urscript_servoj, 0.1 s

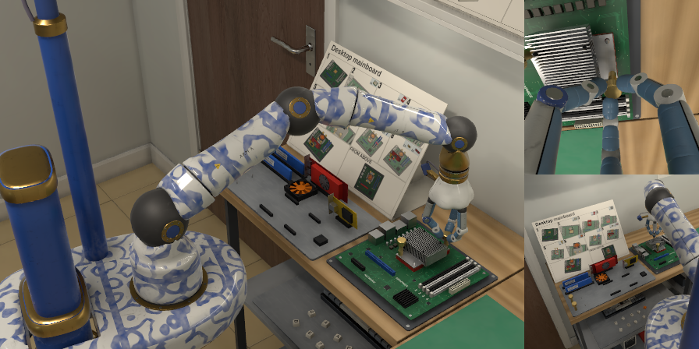R joints -13 61 -46 59 41 74 -2, 663 -74 73, 1 0 -100, 92 -40 1, 14, tips 0 -14 146, 15 6 147, -13 6 146. Torso joints 536. Base. Camera -157 -1246 1212, 27 77 -57, 94 -35 -4
servoj([-0.2326, 1.0707, -0.7983, 1.0224, 0.7124, 1.2894, -0.0433])
rq_move(229)
set_thumb([0.000, -0.014, 0.146])
set_index([0.015, 0.006, 0.147])
set_middle([-0.013, 0.006, 0.146])
set_torso([0.536])
set_base([0.000, 0.000, 0.0000])

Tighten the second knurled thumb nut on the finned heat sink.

servoj([-0.2564, 1.1056, -0.8862, 1.0108, 0.7918, 1.3226, 0.4061])
rq_move(255)
set_thumb([0.000, -0.005, 0.142])
set_index([0.000, 0.002, 0.140])
set_middle([-0.003, 0.003, 0.141])
set_torso([0.537])
set_base([0.000, 0.000, -0.0003])
